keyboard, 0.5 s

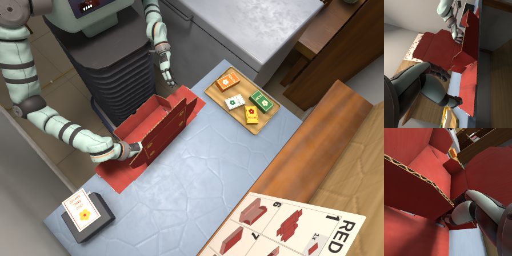R -103 887 224, 21 96 -17, 88 -11 46, 0, tips 11 33 104, 18 42 105, 4 42 105. L -4 833 531, 49 77 -42, 5 45 89, 52, tips 13 -7 104, 17 -71 105, 3 -72 105. Base. Camera 903, 9 93 36, 100 -9 0

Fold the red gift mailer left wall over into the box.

L> d7 f58 s2
